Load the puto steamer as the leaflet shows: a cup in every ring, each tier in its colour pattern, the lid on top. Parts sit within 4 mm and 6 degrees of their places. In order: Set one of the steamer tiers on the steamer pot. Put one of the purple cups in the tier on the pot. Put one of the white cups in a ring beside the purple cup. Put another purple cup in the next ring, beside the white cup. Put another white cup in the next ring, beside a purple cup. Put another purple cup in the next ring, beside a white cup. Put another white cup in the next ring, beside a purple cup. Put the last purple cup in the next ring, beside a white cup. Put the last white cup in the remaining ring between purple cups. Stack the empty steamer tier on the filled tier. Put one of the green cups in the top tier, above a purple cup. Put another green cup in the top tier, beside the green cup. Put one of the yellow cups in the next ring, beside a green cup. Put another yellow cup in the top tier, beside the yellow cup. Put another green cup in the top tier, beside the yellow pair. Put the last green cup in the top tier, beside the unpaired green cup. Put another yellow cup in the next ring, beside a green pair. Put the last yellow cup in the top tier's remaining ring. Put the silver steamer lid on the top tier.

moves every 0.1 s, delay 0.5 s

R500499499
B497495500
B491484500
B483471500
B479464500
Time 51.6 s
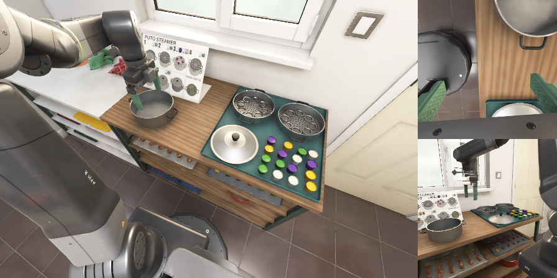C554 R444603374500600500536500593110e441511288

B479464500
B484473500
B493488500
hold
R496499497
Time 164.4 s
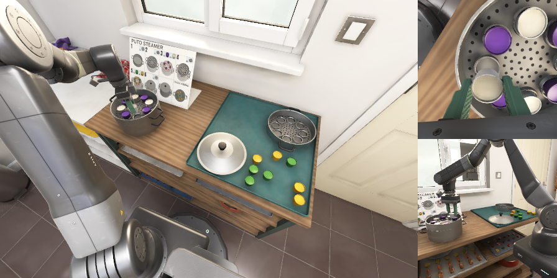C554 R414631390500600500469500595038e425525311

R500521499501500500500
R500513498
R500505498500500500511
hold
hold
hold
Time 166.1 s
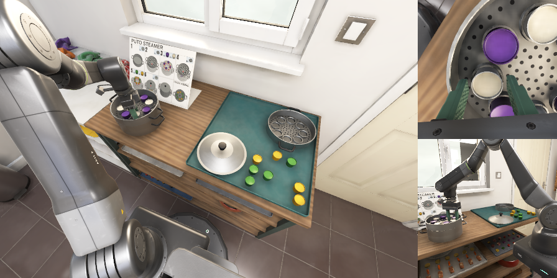C554 R414639390500600500468500595049e424528315

R548493497500516500500
R548502497500518499500
R547506497500518499500
R546508497500518500500
R546509497500519500500
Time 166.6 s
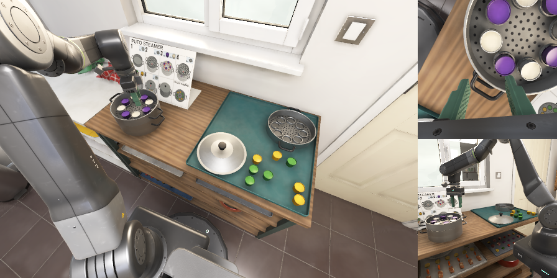C554 R426618390500600500478500598034e431520307

R546509498500519499500
R545508498500518499500
R545508498500518500500
R546508497500518500500
R546508497500518499500
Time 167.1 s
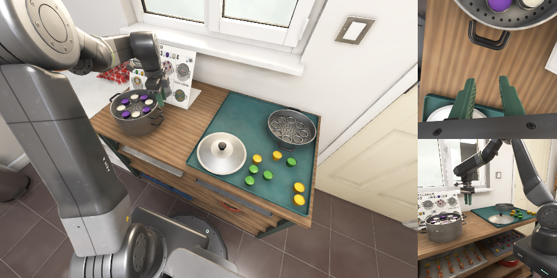C554 R453620389499600500513500599030e441519307

R545509498500518499500
R545509498500518500500
R546508498500519500500
R546508497500519499500
R545508497500518499500
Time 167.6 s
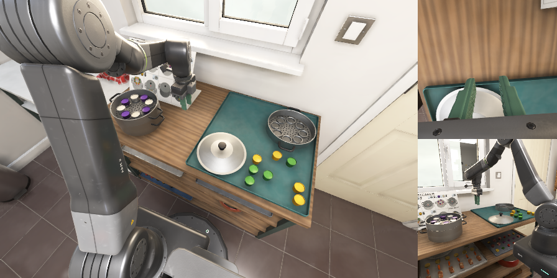C554 R478625388499600500546500589030e452521310

R545509498500518499500
R545509498500518499500
R545508498501518500500
R545508498501518500500
R545508497500518499500
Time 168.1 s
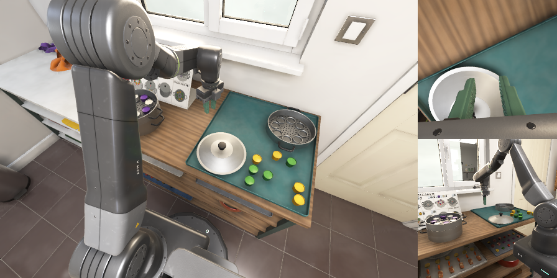C554 R504630387500600500575501567030e464526315

R545508498500518499500
R545508498500519500500
R545509498500518500500
R547509498500517499500
R549510497500515499500
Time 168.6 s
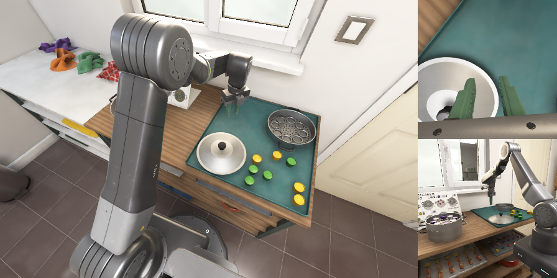C554 R529635386499600500593500537030e477534320

R547512497500510500500
R542513498500506500500
R530513499500503499500
R517511499
R507506499
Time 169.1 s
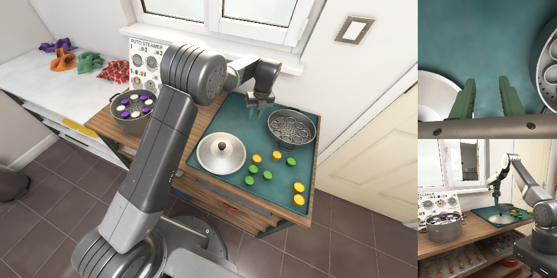C554 R555641385500600500600500504030e492546324

hold
hold
hold
hold
hold
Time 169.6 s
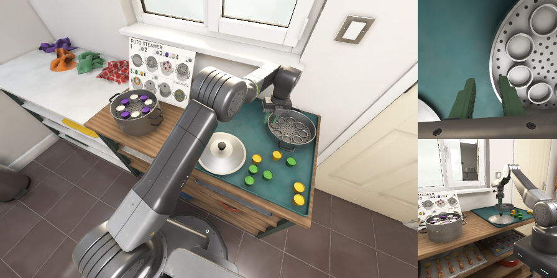C554 R573648385500600499600500495030e505561327

R497499500
hold
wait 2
R501505501
R503513503
R502520502501499500500
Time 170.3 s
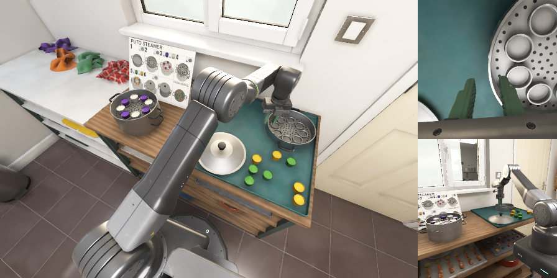C554 R572648385500600500600500495030e505561327

R500522500
R499518499
R499513499
R499507499
hold
hold
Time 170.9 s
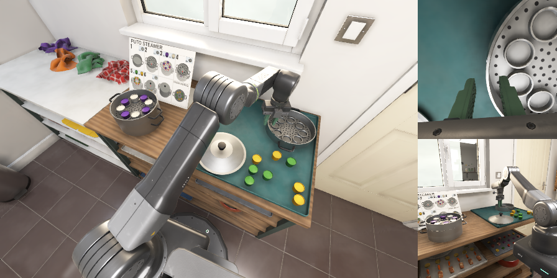C554 R573653386500600500600500496030e506565328

R499498500500500500470
hold
hold
hold
hold
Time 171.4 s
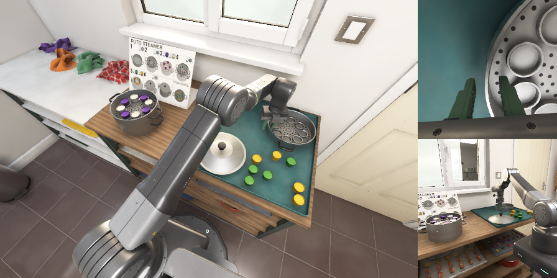C554 R574660386500600500600500496030e507567329

hold
hold
hold
R498491499
R495481500
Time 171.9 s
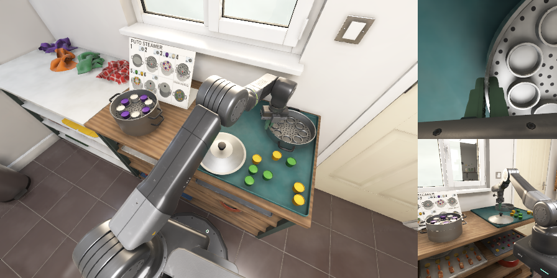C554 R574660386500600500600500496003e507568329

R486472501
R473468503500499498500
R461470503500496498500
R455476502500494498500
R452481500500493498500
R451482499500492498500
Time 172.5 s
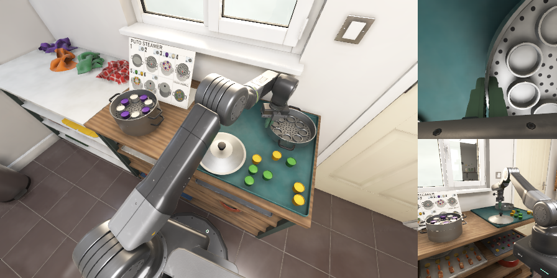C554 R572655386498600500600502496003e507566329

R450483499500491499500
R451483499499491499500
R452483499500491499500
R451483499500491499500
R452483499500491498500
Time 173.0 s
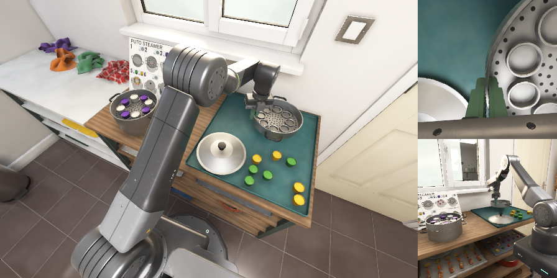C554 R549642387499600501600501506003e493548325

R452483500500491498500
R453483499500491499500
R453483499500491499500
R453483499501491499500
R453483500501491499500
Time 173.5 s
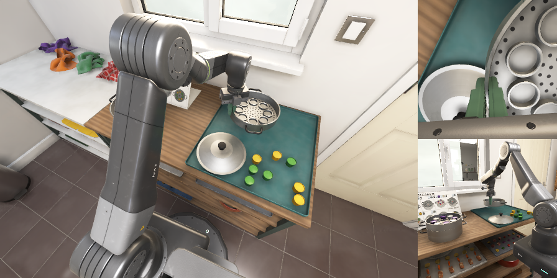C554 R523634387499600500597501523003e477534320

R454483500501492499500
R455484500500492499500
R455484500500491499500
R455484500501491499500
R456483500501491499500
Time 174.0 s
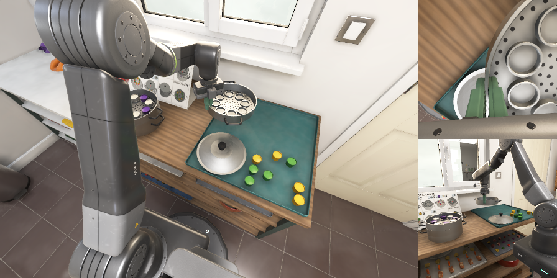C554 R497626386499600500592501540003e462525313

R456483500501491499500
R455483501501491499500
R456483502501492499500
R458484503501495499500
R461486504501497499500
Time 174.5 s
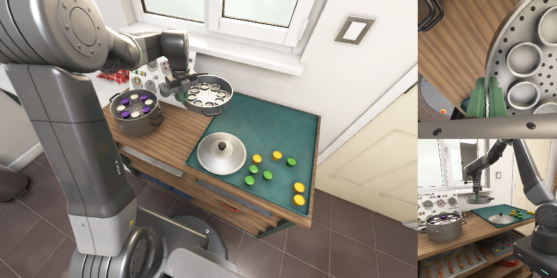C554 R472618387499600499584501555003e451519307

R469489503
R479492502
R490495501
hold
R501498500502499499500
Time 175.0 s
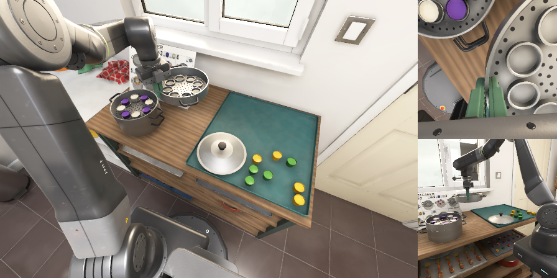C554 R448610388499600499576501565003e442517303

hold
R500497499
hold
R500498499502500498500
R495500498502499498500
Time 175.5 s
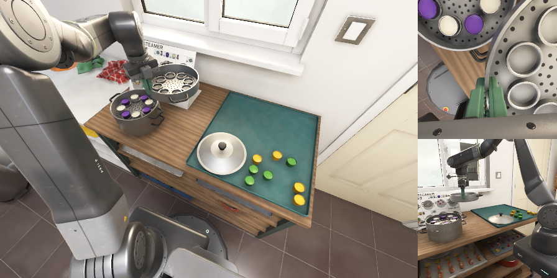C554 R440607389499600499575501566003e438517302

R485501496501496499500
R477503493501492499500
R475505489501487498500
R476505487501483499500
R478505487501482499500
R479505489501482499500
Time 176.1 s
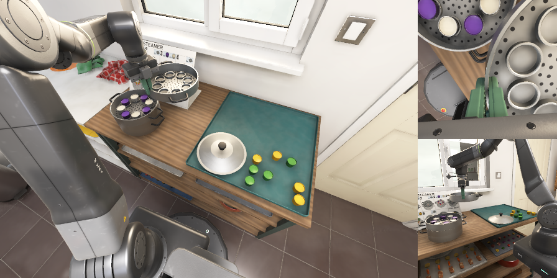C554 R439607389500600500574500567003e438517301

R479505490502483499500
R479505491502483499500
R480505492501482499500
R481508494501482500500
R481512495502483500500
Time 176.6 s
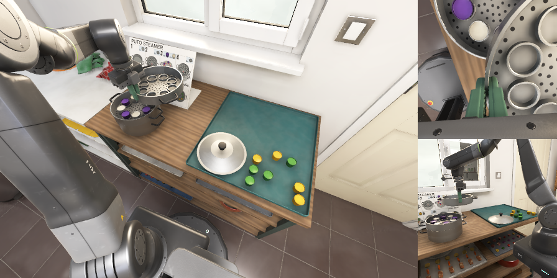C554 R426611384500600500554500584003e433516299

R481517496502487499500
R482522497502493499500
R486523499501498500500
R493519499
R498514499
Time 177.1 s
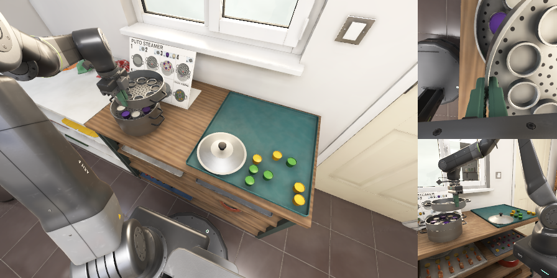C554 R414616380500600500521500598003e429516297

R500509499
R501505499502500500500
R501503499
R501502499
R500501500502500501500
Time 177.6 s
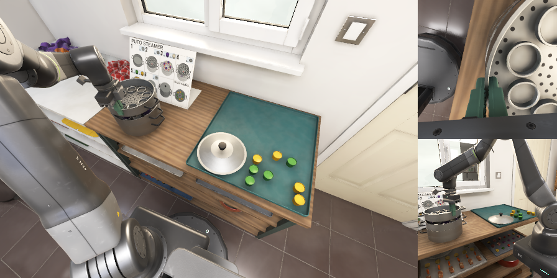C554 R406627379501600500508500600003e424520302

R500500499
hold
hold
R501500499500500500523
hold
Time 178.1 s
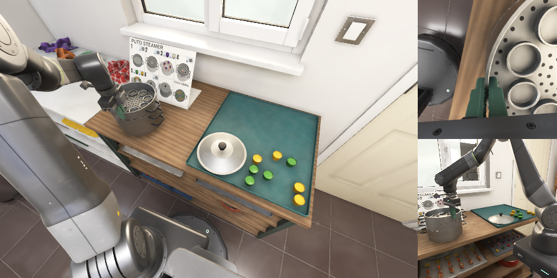C554 R406632379500600500508500600003e423521304

hold
hold
hold
hold
R500499499
hold
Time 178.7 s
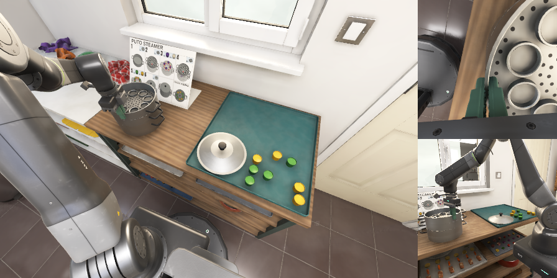C554 R406632379500600500508500600003e423521304

hold
hold
hold
R501499499
R502499498
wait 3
R500487499
R501472499
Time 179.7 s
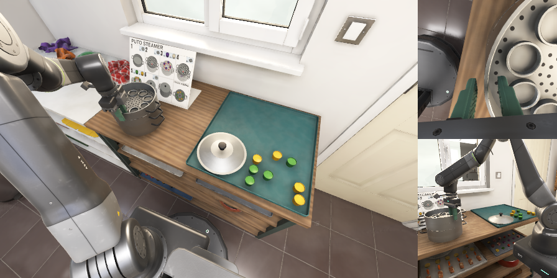C554 R406632379500600500508500600026e423521304

R506459496
R512454493500501500528
R524459488500505500500
R536471483500509500500
R543487479500513500500
R546502477500516500500
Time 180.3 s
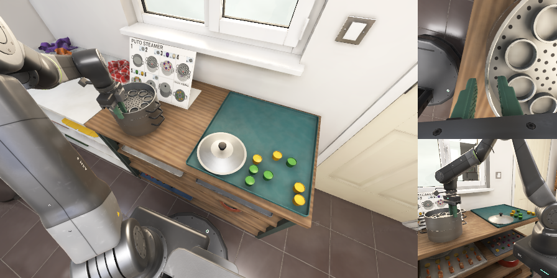C554 R407627378500600501508499600026e424519301

R547511477500518500500
R546514478500518499500
R545515478499518499500
R545516478499519500500
R546516478500519500500
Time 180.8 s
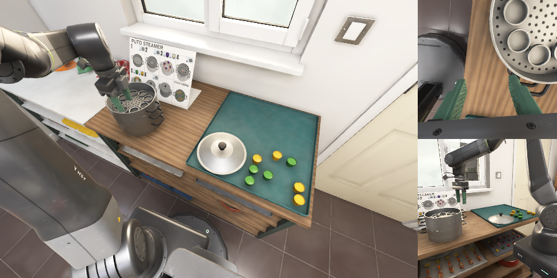C554 R422609372499600501521499598054e434511288

R546515477500518499500
R545515477500518499500
R545515478500518499500
R546516478500518499500
R546516478500519499500
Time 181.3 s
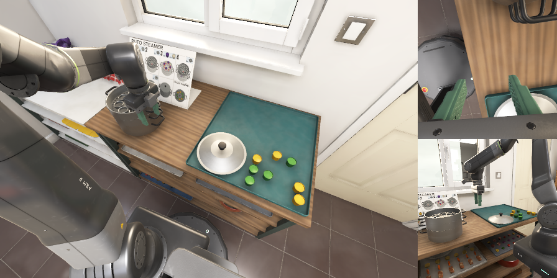C554 R445616361499600500550500587054e442509281

R545516478500519500500
R545515479500518500500
R545515479499518499500
R545516478499519499500
R546516478500519499500
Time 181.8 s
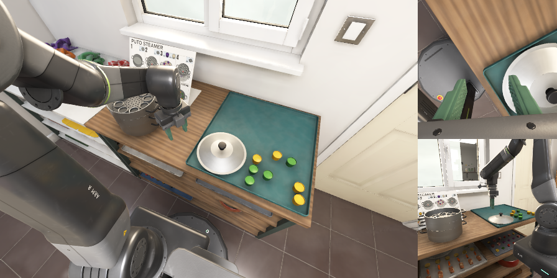C554 R470625349499600501577500564054e449508280

R546515478500518499500
R546515479500518499500
R546516479499518499500
R546517479499517499500
R545517480500514499500
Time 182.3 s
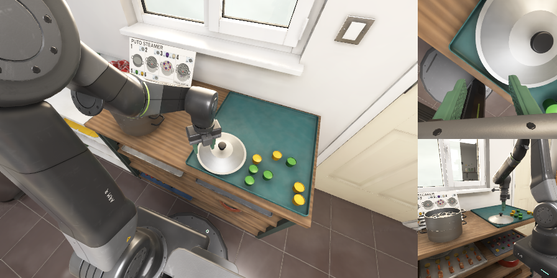C554 R498635336499600500596501529054e459510284

R542518481500510499500
R538518483500506499500
R527516487
R516513492
R507508497500500499500
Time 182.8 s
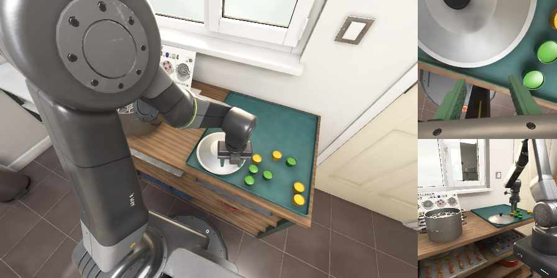C554 R521643325499600500600501498054e475515289

hold
hold
hold
hold
hold
